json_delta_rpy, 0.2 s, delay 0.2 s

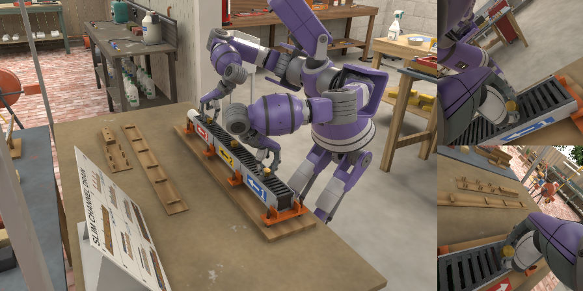R 452 -199 136, 1 1 -100, 61 -79 0, 19, tips 15 29 124, 24 63 126, 6 63 125, -10 43 56. L 496 240 136, -1 0 -100, 100 -1 -1, 19, tips 16 -29 124, 24 -61 125, 7 -64 125, -10 -42 56. Base. Camera 1104 971 728, -45 -76 -47, -86 51 0

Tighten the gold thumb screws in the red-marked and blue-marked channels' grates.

{"right": {"position": {"x": 0.1, "y": 0.0, "z": 0.7}, "rotation": {"roll": -0.3, "pitch": 0.2, "yaw": 5.1}, "grip": 0.06, "thumb": {"thumb_x": -3.0, "thumb_y": -15.1, "thumb_z": 4.0}, "index": {"index_x": 1.1, "index_y": 9.0, "index_z": 2.0}, "middle": {"middle_x": 0.0, "middle_y": 6.0, "middle_z": 2.0}}, "left": {"rotation": {"roll": 0.4, "pitch": -0.3, "yaw": 5.1}, "grip": 0.18, "thumb": {"thumb_x": 0.9, "thumb_y": 14.2, "thumb_z": 4.0}, "index": {"index_x": 1.0, "index_y": -6.9, "index_z": 2.0}, "middle": {"middle_x": 0.8, "middle_y": -6.9, "middle_z": 2.9}, "ring": {"ring_x": 0.0, "ring_y": 1.8, "ring_z": -0.1}}}
